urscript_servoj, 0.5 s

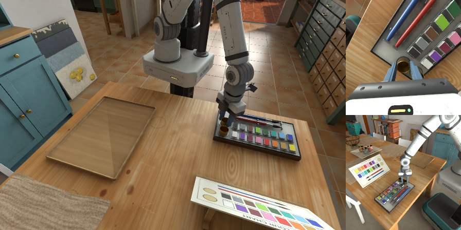R joints -60 39 108 1 33 91, 313 447 45, 0 1 -100, 52 85 1, 35. Torso joints 454. Camera 866 519 574, -62 -36 -70, -52 86 1
servoj([-1.0518, 0.6740, 1.8895, 0.0144, 0.5720, 1.5886])
rq_move(173)
set_torso([0.454])

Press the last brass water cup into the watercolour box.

servoj([-1.0534, 0.6644, 1.8917, 0.0122, 0.5785, 1.5921])
rq_move(156)
